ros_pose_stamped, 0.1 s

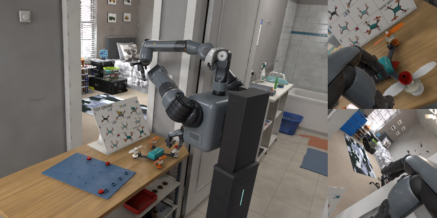R 685 -26 470, 24 -36 -90, 86 -36 37, 96, tips 17 -13 122, 29 106 123, 6 107 125, -18 107 121. L 338 -36 96, 2 0 -100, -92 -39 -2, 35, tips 17 -21 123, 26 -73 125, 6 -73 125, -13 -40 67. Base. Camera -689 1024 828, 70 -64 -32, -65 -75 8
right_pose: {position: {x: 0.6851, y: -0.0264, z: 0.4703}, orientation: {x: 0.823, y: 0.523, z: 0.006, w: 0.220}}
right_gripper: {position: 0.0960}
right_thumb: {thumb_x: 0.0169, thumb_y: -0.0127, thumb_z: 0.1219}
right_index: {index_x: 0.0291, index_y: 0.1060, index_z: 0.1235}
right_middle: {middle_x: 0.0056, middle_y: 0.1070, middle_z: 0.1246}
right_ring: {ring_x: -0.0180, ring_y: 0.1068, ring_z: 0.1211}
left_pose: {position: {x: 0.3376, y: -0.0360, z: 0.0956}, orientation: {x: -0.832, y: 0.554, z: -0.010, w: 0.007}}
left_gripper: {position: 0.0351}
left_thumb: {thumb_x: 0.0170, thumb_y: -0.0213, thumb_z: 0.1231}
left_index: {index_x: 0.0259, index_y: -0.0729, index_z: 0.1248}
left_middle: {middle_x: 0.0056, middle_y: -0.0729, middle_z: 0.1246}
left_ring: {ring_x: -0.0131, ring_y: -0.0398, ring_z: 0.0671}
base: {forward: 0.0000, left: 0.0000, turn_left: 0.000}

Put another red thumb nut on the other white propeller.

right_pose: {position: {x: 0.6852, y: -0.0265, z: 0.4699}, orientation: {x: 0.823, y: 0.523, z: 0.006, w: 0.220}}
right_thumb: {thumb_x: 0.0168, thumb_y: -0.0127, thumb_z: 0.1219}
right_index: {index_x: 0.0291, index_y: 0.1059, index_z: 0.1235}
left_pose: {position: {x: 0.3387, y: -0.0358, z: 0.0785}, orientation: {x: -0.832, y: 0.554, z: -0.010, w: 0.006}}
left_gripper: {position: 0.0364}
left_thumb: {thumb_x: 0.0170, thumb_y: -0.0205, thumb_z: 0.1231}
left_index: {index_x: 0.0258, index_y: -0.0735, index_z: 0.1248}
left_middle: {middle_x: 0.0056, middle_y: -0.0735, middle_z: 0.1246}
left_ring: {ring_x: -0.0132, ring_y: -0.0398, ring_z: 0.0672}
